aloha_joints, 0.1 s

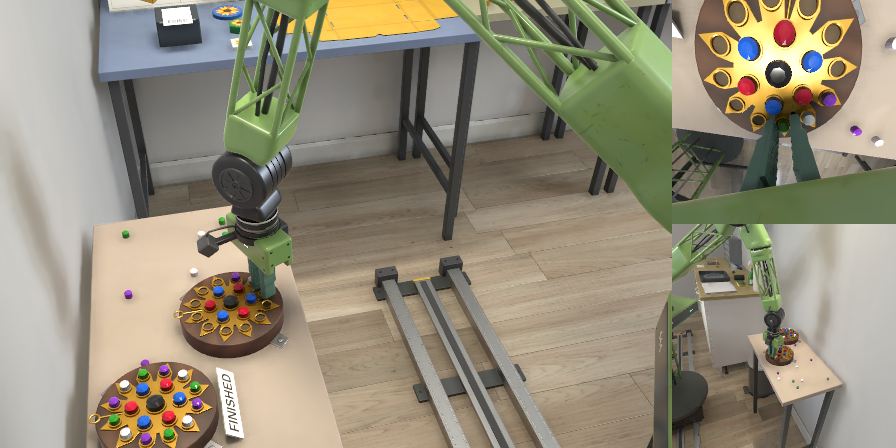R joints 5 48 117 0 15 -63, 762 -60 33, 0 0 -100, 85 -52 0, 16. Torso joints 695. Camera 370 680 839, 27 -73 -63, -94 -34 0
[0.085, 0.831, 2.047, -0.004, 0.266, -1.106, 0.15, 0.695]

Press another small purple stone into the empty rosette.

[0.085, 0.826, 2.048, -0.003, 0.270, -1.107, 0.15, 0.696]
